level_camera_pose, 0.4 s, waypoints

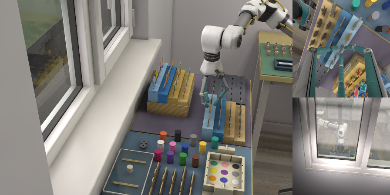R 261 858 1289, 6 100 -1, -97 6 22, 26, tips 0 -19 199, 16 10 199, -16 10 199. Base. Camera 937, 0 54 84, 100 0 0
R565714572506600499403506522026t500500500i500500500m500500500 B500500500

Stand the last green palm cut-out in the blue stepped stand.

R565709574506600499403506522027i501500500m499500500
